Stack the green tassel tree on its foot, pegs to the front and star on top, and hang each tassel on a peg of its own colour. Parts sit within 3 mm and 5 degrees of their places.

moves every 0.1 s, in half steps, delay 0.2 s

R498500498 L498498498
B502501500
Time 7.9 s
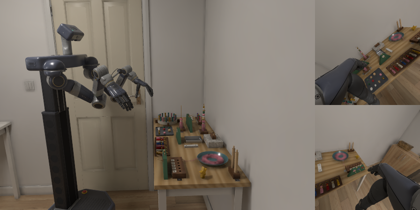C514 R454582580527594520562499422096t515488623i521606624m504606625r487607622l472604602e400587640 L472591692509599488402510514096t515512623i521394624m504394625r487393622l472396602e409600744

B508502500
B516504500
B523506500
B530509500
R502500500 L502502500 B537510500
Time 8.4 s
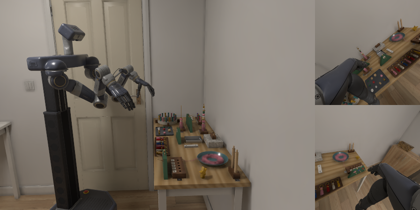C514 R460582580527594520562499422096t515488623i521606624m504606625r487607622l472604602e407587640 L478591692509599488402511514096t515512623i521394624m504394625r487393622l472396602e415600744

B542512500
B546513500
B550514500
B553514500
B555515500
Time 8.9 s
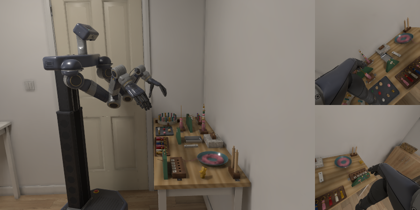C514 R485582581527594520562499422096t515488623i521606624m504606625r487607622l472604602e432587641 L504591693509599488402510514096t515512623i521394624m504394625r487393622l472396602e440600745

B555515500
B555515500
B553515500
B550514500
B546513500
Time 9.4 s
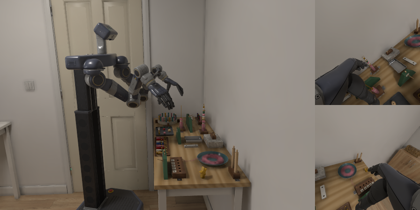C514 R517582582526594520562499422096t515488623i521606624m504606625r487607622l472604602e463587642 L536591694509599488402510514096t515512623i521394624m504394625r487393622l472396602e472600746

B542511500
B537510500
B530508500
B523507500
B516505500
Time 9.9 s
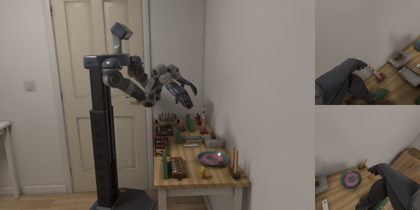C514 R541582583526594520562499422096t515488623i521606624m504606625r487607622l472604602e486587643 L559592694508599488401510514096t515512623i521394624m504394625r487393622l472396602e495600747

B508502500
hold
hold
hold
hold
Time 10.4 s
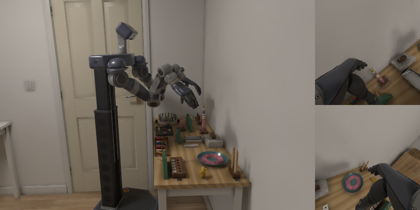C514 R544582583527594520562499422096t515488623i521606624m504606625r487607622l472604602e491587643 L562591695509599488402510514096t515512623i521394624m504394625r487393622l472396602e499600747

hold
hold
hold
hold
L490500506500508500500t500496501i500504501m500504500r500504500l500503502
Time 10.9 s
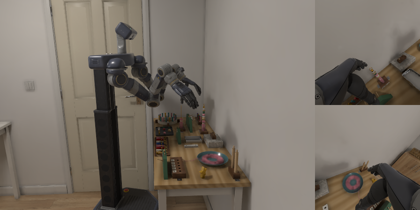C514 R545582583526594520562499422096t515488623i521606624m504606625r487607622l472604602e491587643 L563591695509599488402510514096t515512623i521394624m504394625r487393622l472396602e499600747

L486506516500518500500t500489501i500512501m500512500r500512500l500509505
L479512530498530502500i500513501m500512500r500512500
L471518541498542502500t500487500i500511500m500512500r500512500l501509504
L467520547498548502500t500488500i500511500m500512500r500512500l501510503
L465520551500552502500t500487500i500511500m500512500r500512500l501510502
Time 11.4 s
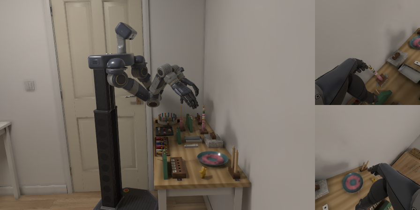C514 R545582583526594520562499422096t515488623i521606624m504606625r487607622l472604602e491587643 L559594701505599486407509536077t515500624i521408626m504407625r488406622l472405607e490604749

L467520551500554502500t500487500i500511500m500512500r500512500l500512501
L469522547500554502500t500488500i500511500m500512500r500512500l500512500
L469522545500554502500t500490500i500511500m500511500r500511500l500511500e486488522
L469520545500554502500t500493500i500506500m500505500r500505500l500504500e489476534
L471520545500554502500t500498500i500504500m500504500r500504500l500503500e491462546
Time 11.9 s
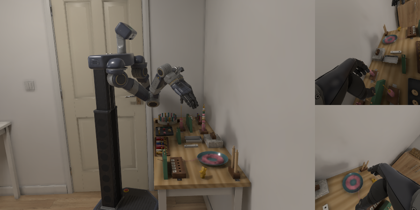C514 R545582583526594520562499422096t515488623i521606624m504606625r487607622l472604602e491587643 L550601715495599485436508576040t515481624i521426626m504426625r488425622l473424609e482604753

L473522543502552502500t500502500m500501500e493454550
L475522541502552502500t500496499i500504499m500503499e499448548
L477522541502554502500t500498500i500500499m500501500e505444546
L479524538502554502500t500495499i500502499e511442542
L481526536502552502500t500500501i500498500e515442536
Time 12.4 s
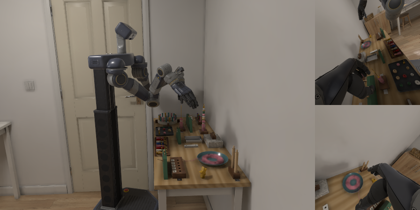C514 R545582583526594520562499422096t515488623i521606624m504606625r487607622l472604602e491587643 L542608728486599492487506599031t515476624i521431625m504430625r488429622l473427609e480591766

L483526534502552502500t500501500i500499501e523440530
L489526532504554502500e531440523
L495528526504554502500e542440515
L502530518502554500500e550442507
L512530506502554500500e560444497
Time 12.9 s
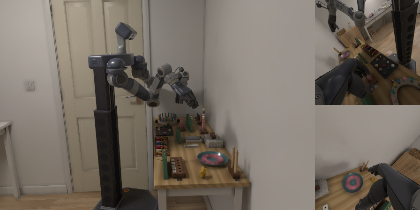C514 R545582583526594520562499422096t515488623i521606624m504606625r487607622l472604602e491587643 L539615737482598502532504595032t515477624i521430626m504430625r488429622l473427609e487575773

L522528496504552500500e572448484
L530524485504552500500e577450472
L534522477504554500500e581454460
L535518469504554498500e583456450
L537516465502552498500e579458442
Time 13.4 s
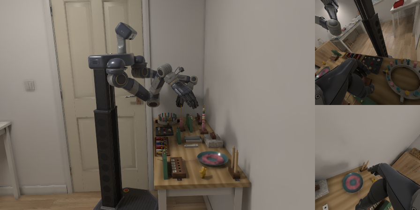C514 R545582583526594520562499422096t515488623i521606624m504606625r487607622l472604602e491587643 L546623736485598513575503566032t515477624i521430626m504430625r488429622l473427609e507561768

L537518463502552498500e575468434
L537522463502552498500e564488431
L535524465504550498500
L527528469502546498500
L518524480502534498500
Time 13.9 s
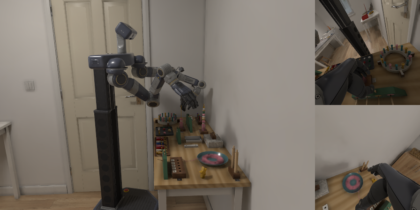C514 R545582583526594520562499422096t515488623i521606624m504606625r487607622l472604602e491587643 L558629727494598521598501522032t515477624i521430626m504430625r488429622l473427609e525555751

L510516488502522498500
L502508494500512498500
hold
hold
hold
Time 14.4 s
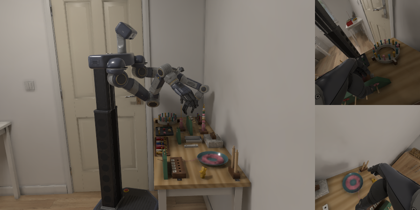C514 R545582583526594520562499422096t515488623i521606624m504606625r487607622l472604602e490587643 L561633724500598522600500503032t515477624i521430626m504430625r488429622l473427609e528556745

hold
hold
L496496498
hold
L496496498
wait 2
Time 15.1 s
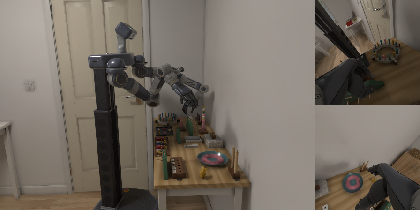C514 R545582583526594520562499422096t515488623i521606624m504606625r487607622l472604602e491587643 L561633724500598522600500503032t515477624i521430626m504430625r488429622l473427609e528556745

hold
L498484500502500500500i500499500m500499500r500499500
L500466500504500500500
L504444496506502498500e504464498
L504426488512504496500e512442488
L501424468518504494500e517432470
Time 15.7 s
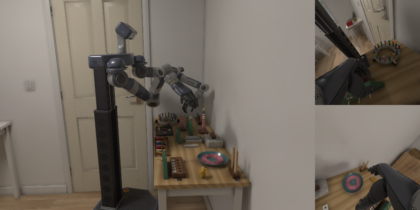C514 R545582583526594520562499422096t515488623i521606624m504606625r487607622l472604602e491587643 L562628724500597524600499503033t515477624i521429626m504429625r488429622l473427609e529552746

L499436446520504494500e525430445
L494464426524504491500e528460431
L490496416524506491500e528494425
L486530420522506492500
L484556430522504492500
